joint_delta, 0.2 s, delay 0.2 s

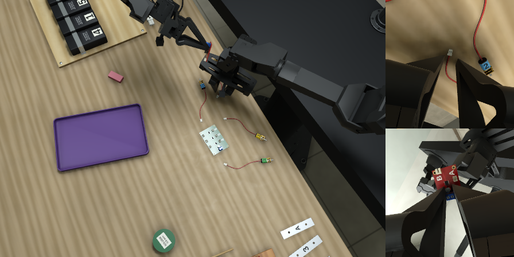R joints 26 28 80 65 91 -158, 382 -110 1020, -54 75 -39, -39 -63 -67, 9. L joints 64 63 34 -2 78 -88, 335 -75 803, 7 -6 -100, 46 -88 9, 16. Camera 652 231 1661, -21 -27 -94, -85 53 4

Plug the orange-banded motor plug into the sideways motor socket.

R500500500500500500491 L500491526501482500500
